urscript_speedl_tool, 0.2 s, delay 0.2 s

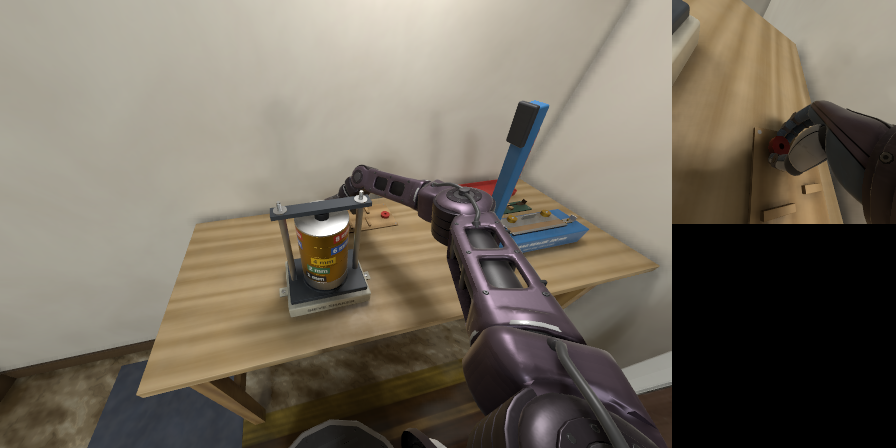R -18 479 526, 0 100 -1, -96 0 29, 23, tips 13 22 104, 18 58 105, 4 59 105, -10 52 102, -23 54 92. Base. Head -20 42. Camera 501, 0 67 74, 100 0 0

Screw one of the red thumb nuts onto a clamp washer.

speedl(in_tool([0.083, 0.012, -0.180, 0.00, 0.00, 0.00]), a=5)
rq_move(228)
set_thumb([0.000, 0.000, 0.000])
set_index([0.000, 0.000, 0.000])
set_middle([0.000, 0.000, 0.000])
set_ring([0.000, 0.000, 0.000])
set_little([0.000, 0.000, 0.000])
set_base([0.000, 0.000, 0.00])
set_head([0.00, 0.00])
